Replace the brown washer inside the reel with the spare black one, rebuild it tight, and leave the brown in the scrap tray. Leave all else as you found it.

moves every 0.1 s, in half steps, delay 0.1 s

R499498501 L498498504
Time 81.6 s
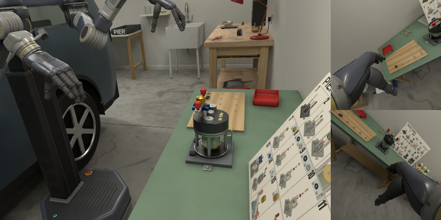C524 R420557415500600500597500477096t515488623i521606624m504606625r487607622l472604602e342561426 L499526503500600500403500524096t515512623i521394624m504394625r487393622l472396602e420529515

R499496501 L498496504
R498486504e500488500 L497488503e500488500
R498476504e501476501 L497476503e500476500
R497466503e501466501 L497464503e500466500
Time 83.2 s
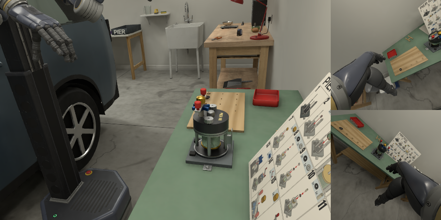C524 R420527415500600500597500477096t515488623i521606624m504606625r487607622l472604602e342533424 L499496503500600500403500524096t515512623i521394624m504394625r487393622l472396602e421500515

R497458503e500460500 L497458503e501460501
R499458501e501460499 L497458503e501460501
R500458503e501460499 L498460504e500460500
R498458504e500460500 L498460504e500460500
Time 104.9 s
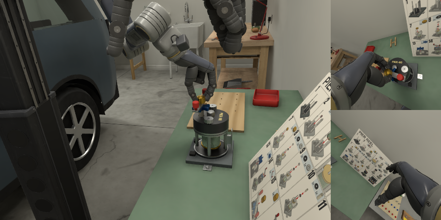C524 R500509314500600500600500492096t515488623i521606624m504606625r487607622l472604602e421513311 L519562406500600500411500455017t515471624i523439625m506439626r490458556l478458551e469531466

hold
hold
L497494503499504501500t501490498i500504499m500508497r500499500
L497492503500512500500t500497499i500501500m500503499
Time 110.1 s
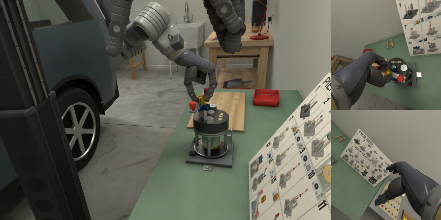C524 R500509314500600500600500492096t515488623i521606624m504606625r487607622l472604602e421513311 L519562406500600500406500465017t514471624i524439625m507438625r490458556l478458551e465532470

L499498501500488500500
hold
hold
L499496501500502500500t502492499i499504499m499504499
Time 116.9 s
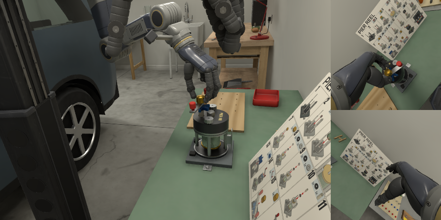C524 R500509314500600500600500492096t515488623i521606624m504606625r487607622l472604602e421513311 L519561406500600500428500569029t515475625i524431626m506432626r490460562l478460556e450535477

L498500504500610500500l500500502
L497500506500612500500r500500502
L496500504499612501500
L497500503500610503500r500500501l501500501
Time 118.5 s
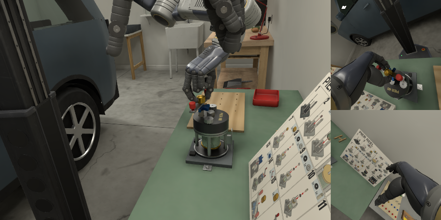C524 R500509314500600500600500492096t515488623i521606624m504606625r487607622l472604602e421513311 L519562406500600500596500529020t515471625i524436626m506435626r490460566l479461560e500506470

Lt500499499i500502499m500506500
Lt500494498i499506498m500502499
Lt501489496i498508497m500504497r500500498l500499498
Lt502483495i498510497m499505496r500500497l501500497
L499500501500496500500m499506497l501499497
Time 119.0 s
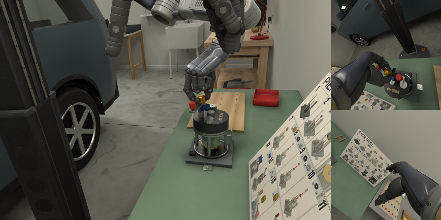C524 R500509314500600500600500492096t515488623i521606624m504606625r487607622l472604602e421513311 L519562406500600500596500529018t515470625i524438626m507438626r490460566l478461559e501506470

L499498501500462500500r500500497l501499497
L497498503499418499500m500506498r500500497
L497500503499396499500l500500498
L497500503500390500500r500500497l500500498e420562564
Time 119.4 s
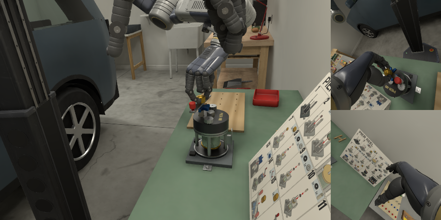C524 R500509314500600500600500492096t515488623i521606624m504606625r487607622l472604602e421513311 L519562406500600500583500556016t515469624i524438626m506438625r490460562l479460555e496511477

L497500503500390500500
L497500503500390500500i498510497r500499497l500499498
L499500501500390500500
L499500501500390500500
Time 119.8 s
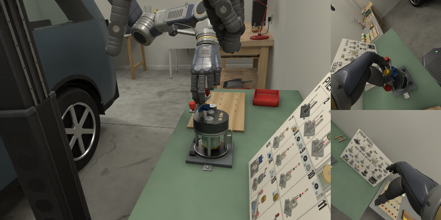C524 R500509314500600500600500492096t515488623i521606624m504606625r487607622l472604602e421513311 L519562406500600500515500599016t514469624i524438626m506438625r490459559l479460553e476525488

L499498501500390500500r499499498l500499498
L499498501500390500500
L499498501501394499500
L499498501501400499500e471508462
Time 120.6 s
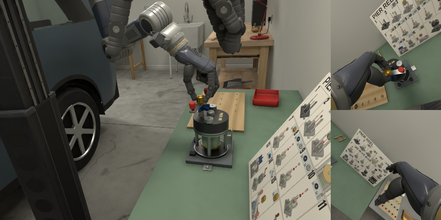C524 R500509314500600500600500492096t515488623i521606624m504606625r487607622l472604602e421513311 L519562406499600499401499515016t514469624i524438626m506438625r490458556l478458551e454535475

L499498501501404499500
L499498501500444500500
L498498504500482500500
L498498504
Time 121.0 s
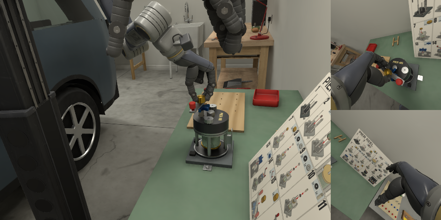C524 R500509313500600500600500492096t515488623i521606624m504606625r487607622l472604602e421513311 L519562406500600500411500455016t514470624i524439626m506438625r490458556l478458551e468531465

hold
Lt502490498i499507498m500503499r500499500
L500496503500502500500t500498500i500502500m500501500r500499500
L498494504500518500500t500501500i500499500m500499500r500501500
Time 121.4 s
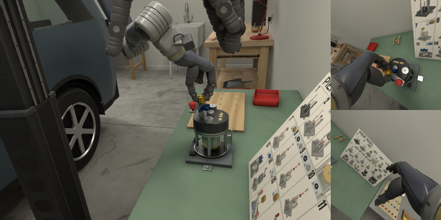C524 R500509314500600500600500492096t515488623i521606624m504606625r487607622l472604602e421513311 L519562406500600500411500454017t514470624i524438626m506438625r490458556l478458551e468531465

L497496503499558501500t500502500i500497500m500497500r500501500
L497500503499592501500t500503500i500496500m500496500
L496500504500600500500t500504500i500493500m500495500r500500501l500500501
L497498503500598500500t500503499i499495499r500502503l500502504
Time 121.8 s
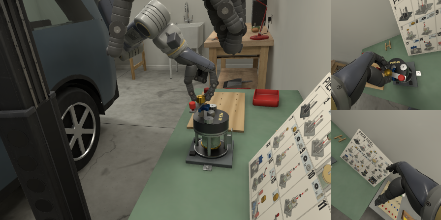C524 R500509314500600500600500492096t515488623i521606624m504606625r487607622l472604602e421513311 L519561406499600500400499491022t514473625i525436626m506436625r490459556l478458551e460534472

L497498500499596499500t500501499r500501505l500501503
L500498500499596499500i499500500l501502505e482502519
L500498500499600499500r500500503l501500503
L500500503500606500500t501499500r500499504l500500503
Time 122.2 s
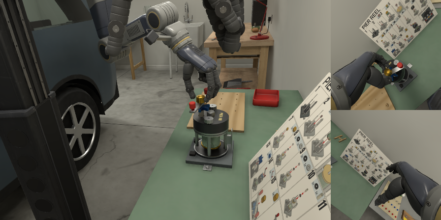C524 R500509314500600500600500492096t515488623i521606624m504606625r487607622l472604602e421513311 L519561406499600500420499559029t514475624i524431625m506432625r490460561l478460555e449536477

L498500504500610500500r500500504l500500502e587472543
L497500506500610500500
L497500506500610500500r500500502l500500501
L497500503499612501500l501500501
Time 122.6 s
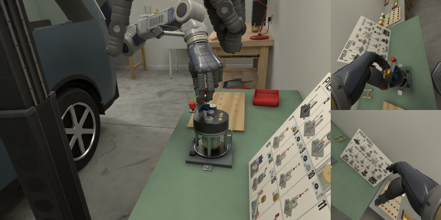C524 R500509314500600500600500492096t515488623i521606624m504606625r487607622l472604602e421513311 L519561406500600501487499599028t515474624i523432626m506432625r490460565l478460558e466530484

L496498501500612503500
L497498500501610501500e607428460
L497498500500610500500l500501501
L499498501500610500500e577428427
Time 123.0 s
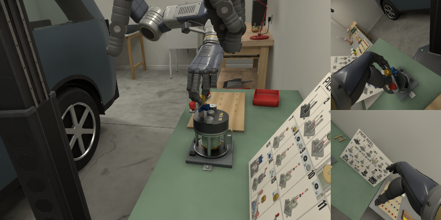C524 R500509314500600500600500492096t515488623i521606624m504606625r487607622l472604602e421513311 L519561406500600501572499570028t515474624i523432626m506432625r490460566l479460559e494513478

L497496503499582501500
L499496501499536501500
hold
hold
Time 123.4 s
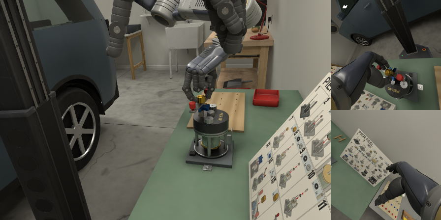C524 R500509313500600500600500492096t515488623i521606624m504606625r487607622l472604602e421513311 L519561406499600500596501529028t515474624i523432626m506432625r490460566l479461560e500506470

hold
hold
L499502501t500496500i500507499m500505500
L497504503
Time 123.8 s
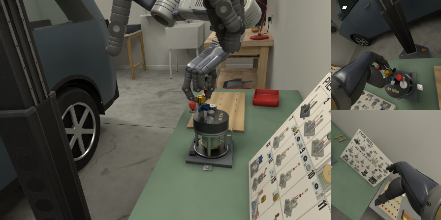C524 R500509314500600500600500492096t515488623i521606624m504606625r487607622l472604602e421513311 L519561406499600500596501530028t515474624i523432626m506432625r490460566l479461560e500506470

Li500506500m500505500
Lt500497500i500499500m500505500
Lt500502500i500499500m500505500
Lt500496499i500503499m500502499
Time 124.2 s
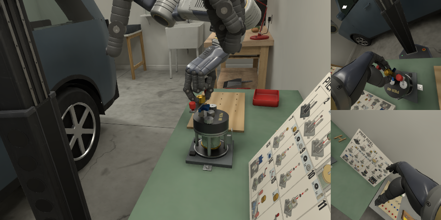C524 R500509314500600500600500492096t515488623i521606624m504606625r487607622l472604602e421513311 L519562406499600500596501530020t515471624i524436626m506438626r490460566l479461560e500506470

Lt501491498i499506499m500503498r500500497l501500498
L500500503501494499500t501489497i499507498m500504497
L500500503500454497500t501492498i499505499r500500497l501499497
L497500503499412499500r500500497l501500497e453548567
L498498504497394500500t501492498
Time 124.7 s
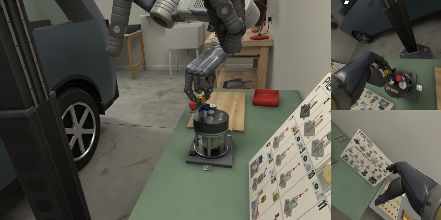C524 R500509313500600500600500492096t515488623i521606624m504606625r487607622l472604602e421513311 L519562406500600501590499543017t515470624i524438625m506438625r490460563l479461557e498509473

L498500504500390500500t501491497i499506498m500505498r500500497l500500498
L497500503500388500500t501489497i499507498m500506498r500500497l500500498
L499500501500390500500t502489497l500500498
L499500501500390500500r500499497l500499498
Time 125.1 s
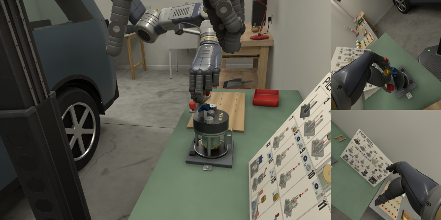C524 R500509314500600500600500492096t515488623i521606624m504606625r487607622l472604602e421513311 L519562406500600500521500598017t514469623i524438625m506438625r490460559l479461554e474526487

L499498501500390500500l500499498
L499498501500390500500
L499500501501390499500
L499498501501396499500r500499499l500499499
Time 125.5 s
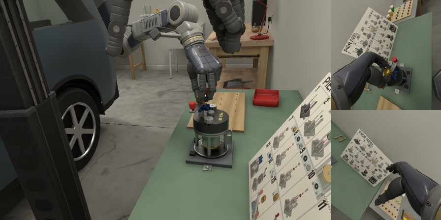C524 R500509314500600500600500492096t515488623i521606624m504606625r487607622l472604602e421513311 L519562406499600500451500587017t515470624i524438625m506438625r490459557l479460552e456533482

L497498503501402499500e480508469
L497500503503404500500
L497500503501404501500r499499499l500499500
L500500503501400499500
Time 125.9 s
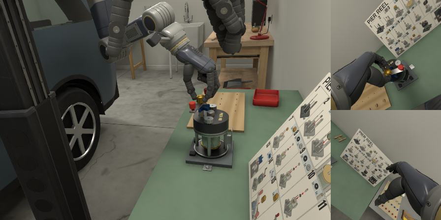C524 R500509314500600500600500492096t515488623i521606624m504606625r487607622l472604602e421513311 L519562406499600500404499529016t514469624i524438625m506438625r490458556l478459551e451536475

L500500503501394499500
L499498501501410499500
L499498501500452500500
hold
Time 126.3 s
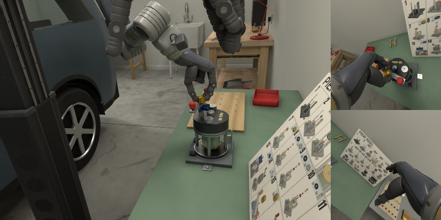C524 R500509314500600500600500492096t515488623i521606624m504606625r487607622l472604602e421513311 L519562406501600500409501459016t515470624i524438625m506438625r490458556l478458551e467531466

hold
L497498503500504500500t503492498i499505498m500503499
L497498503500512500500t501497499i499502499m500501499
L500500503500550500500t499501500i500499500m500499500
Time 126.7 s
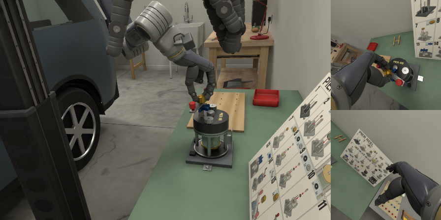C524 R500509314500600500600500492096t515488623i521606624m504606625r487607622l472604602e421513311 L519562406500600500411500454017t515470624i524438625m506438625r490458556l478458551e468531465

L497500503500588503500t499502500i500498500m500498500
L496498504499600501500t499503500i500497500m500496500
L497498503499598499500t499503500i500496500m500496500
L499498501499596499500t500502500
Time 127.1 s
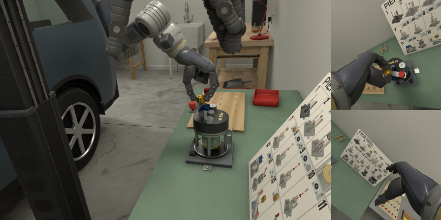C524 R500509314500600500600500492096t515488623i521606624m504606625r487607622l472604602e421513311 L519562406499600500401499515023t514473624i524435625m506435625r490458556l478458551e452535475

L500498500499596499500t500500499m500499500e485500525
L500498500499598499500t501500500i500498500m500499500r500500503l501502503e525492537
L498500504501604499500m500499500r500501504l500501503
L497500506500610500500r500502507l501502505
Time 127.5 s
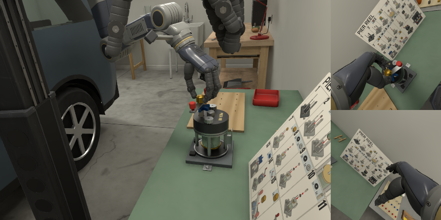C524 R500509314500600500600500492096t515488623i521606624m504606625r487607622l472604602e421513311 L519561406500600500429500571026t515474623i524433625m506433625r490458556l478459552e451535479

L498500504499612501500m500499500l500501503e612454549
L498500504499610501500r500500504l500500503
L497498503501610501500r500500502l500500502
L496498501501612501500r500500502
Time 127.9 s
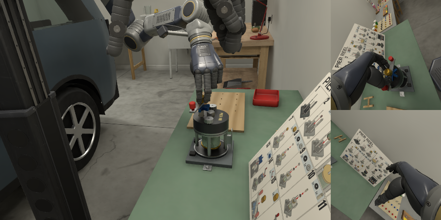C524 R500509314500600500600500492096t515488623i521606624m504606625r487607622l472604602e421513311 L519562406500600500503500600028t515474624i524432625m506432625r490459563l478460557e473526488

L497496500500612500500l501500501
L499496501499610501500r500500502l501500501
L499496501499610501500e577430425
L497498500500588500500
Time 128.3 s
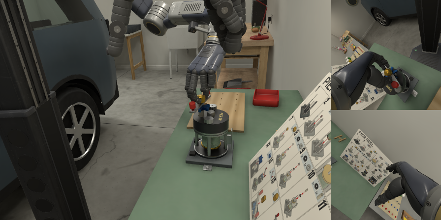C524 R500509314500600500600500492096t515488623i521606624m504606625r487607622l472604602e421513311 L519561406500600501576500565028t515474624i524432625m506432625r490459565l479460558e494512479

L499498501500546500500l500501501
hold
hold
hold
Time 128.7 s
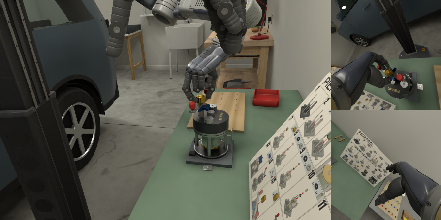C524 R500509313500600500600500492096t515488623i521606624m504606625r487607622l472604602e421513311 L519561406500600500596500529028t515474624i524432625m506432625r490459566l478461559e501505470

hold
Lt500498500i500503500m500503500
L497502500t500497500i500505500m500504500
Lt500497500m500504500
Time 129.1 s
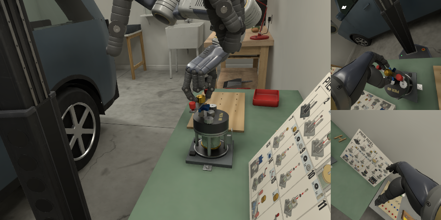C524 R500509314500600500600500492096t515488623i521606624m504606625r487607622l472604602e421513311 L519561406500600500596500529025t515474624i524433625m506433625r490459566l478461560e501505470

Lt500497500i500505500m500505500
Lt500497500i500505500m500505500
Lt500502500i499500500m500505500
Lt500498499i499502499m500501499
L498500504500492500500t501492498i499504498m500502498r500500498l501499498
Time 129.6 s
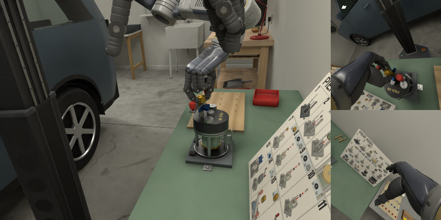C524 R500509314500600500600500492096t515488623i521606624m504606625r487607622l472604602e421513311 L519561406500600500596500529020t515472624i524437626m506438626r490459566l478461560e501505470

L498500504499458499500t501490498i499506498m500503498r500500497
L498498504499422499500m500504498l501499497
L498498504500406500500r500500497e446550568
L497498503500402500500r500500497l500500498
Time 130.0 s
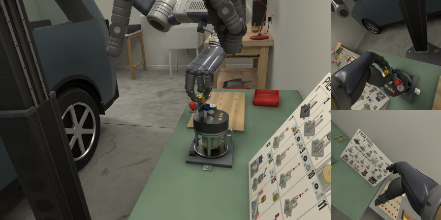C524 R500509314500600500600500492096t515488623i521606624m504606625r487607622l472604602e421513311 L519562406500600500577500564017t514470624i524438625m506438625r490459564l479460557e496511478

L497498503500402500500m500505498r500500497l500500498
L499500501500402500500t502491498i499507498r500500497l500500498
L499500501500402500500t503489497m500506498l500499498
L497498503500402500500r500499497l500499498
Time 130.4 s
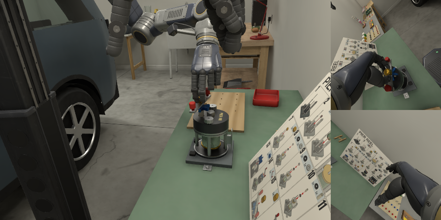C524 R500509314500600500600500492096t515488623i521606624m504606625r487607622l472604602e421513311 L519562406500600501514500599017t514470624i524438625m506438625r490460560l479460554e479523488

L497498503500402500500l500499498
L499498501500402500500i498507498r500499497l500499498
L497498503501402499500r500499498l500499498
L497498503501402499500
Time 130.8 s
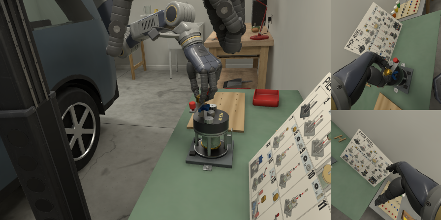C524 R500509314500600500600500492096t515488623i521606624m504606625r487607622l472604602e421513311 L519561406499600500444500583017t515470624i524438625m506439625r490459557l478459552e458533484

L497500503501402499500
L497498503501408499500
L499498501501442499500
hold
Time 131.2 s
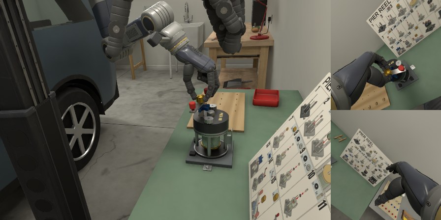C524 R500509314500600500600500492096t515488623i521606624m504606625r487607622l472604602e421513311 L519561406500600500404500529017t515470624i524438625m506438625r490458556l478458551e452535477

L497498503500496500500
hold
hold
L499498501500504500500t501491498i499505499m500504499r500499499
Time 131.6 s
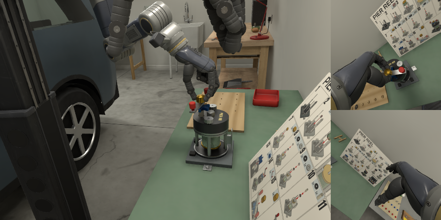C524 R500509314500600500600500492096t515488623i521606624m504606625r487607622l472604602e421513311 L519561406500600500403500524017t515470624i524438625m506439625r490458556l478458551e453535477

L497498503500512500500t500497499i500502499m500501499r500499500e504498507
L497498503500544500500t500501500i500499500m500499500r500501500
L497500503501578501500t500502500i500498500m500498500r500501500
L496498501500598500500t500503500i500497500m500497500
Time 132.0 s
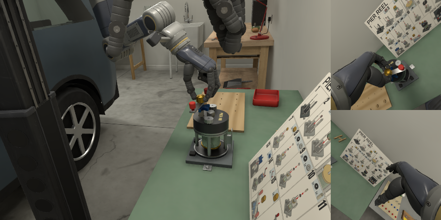C524 R500509314500600500600500492096t515488623i521606624m504606625r487607622l472604602e421513311 L519561406500600500411500546019t516471624i524437625m506438625r490458556l478458551e452535478

L497498500500606500500t500503500i500497500m500497500
L499498501499606499500t500502500m500498500
L500500506500606500500i500497500m500497500r500501502l500501502
L500500506499608501500r500501506l500501503
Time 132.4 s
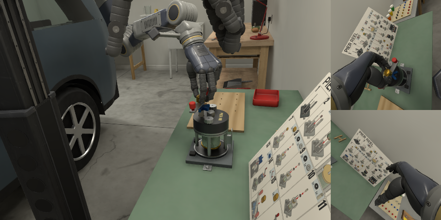C524 R500509314500600500600500492096t515488623i521606624m504606625r487607622l472604602e421513311 L519561406500600501469500595025t515474624i524434625m506434625r490458556l478458551e461532485

L499498501499608501500m500498500r500501505l501502506
L499498501500608500500l500501504
L496498501500608500500r500500502l500500503
L497496500499606501500r500500502l500500502
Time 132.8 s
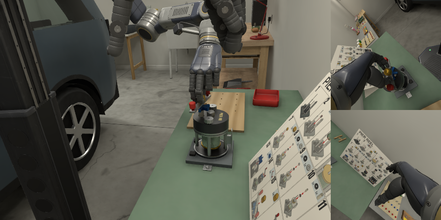C524 R500509314500600500600500492096t515488623i521606624m504606625r487607622l472604602e421513311 L519562406501600501548499588028t515474624i524432625m506432625r490460561l478460556e484520487

L497496500499604501500e578432432
L499496501500572500500r500500502
L499498501500528500500r500500502l501500501
Lr500500502
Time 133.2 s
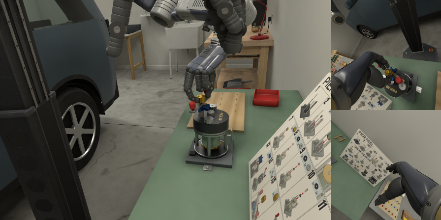C524 R500509313500600500600500492096t515488623i521606624m504606625r487607622l472604602e421513311 L519561406500600500590500544028t515474624i524432625m506432625r490460564l478460558e499507475

Lr500500502
Ll500501501
hold
Lt500496500i500505500m500505500
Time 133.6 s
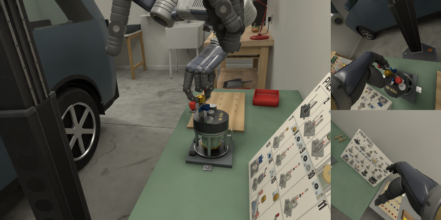C524 R500509314500600500600500492096t515488623i521606624m504606625r487607622l472604602e421513311 L519561406500600500590500544028t515474624i524432625m506432625r490460566l479461559e499507475

L499500501
Li500505500m500505500
L498500504t500497500i500506500m500505500
Lt500502500i500501500m500505500
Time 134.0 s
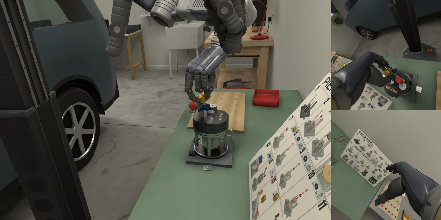C524 R500509314500600500600500492096t515488623i521606624m504606625r487607622l472604602e421513311 L519561406500600500590500544020t515472624i524436626m506437625r490460566l479461559e499507475

Lt499500500i499502499m500501500
Lt500494499i499504499m500502499r500500499l500500499
Lt501488497i499507498m500504497r500500497l501500497
L498500504500484500500t501490498
L498500504500444500500t501492498m500504498r500500497l501499497
